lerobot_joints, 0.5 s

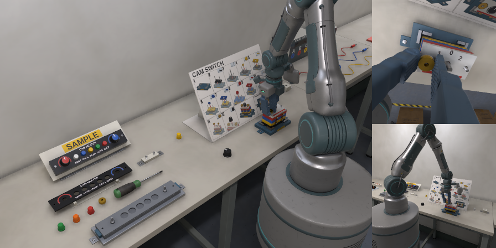R joints 22 28 125 -16 25 164, 435 -195 93, 1 -13 -99, 14 -98 13, 23. Torso joints 169. Base. Camera -475 775 956, 69 -42 -59, -52 -86 0
{"j1.pos": 22.1, "j2.pos": 27.9, "j3.pos": 124.9, "j4.pos": -16.2, "j5.pos": 24.5, "j6.pos": 164.4, "grip.pos": 26, "t1.pos": 168.8, "forward.pos": 0.0, "left.pos": 0.0, "turn_left.pos": 0.0}

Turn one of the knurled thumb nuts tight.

{"j1.pos": 23.1, "j2.pos": 27.3, "j3.pos": 125.9, "j4.pos": -10.9, "j5.pos": 20.8, "j6.pos": 128.3, "grip.pos": 43, "t1.pos": 168.8, "forward.pos": -0.1, "left.pos": 0.1, "turn_left.pos": 0.0}
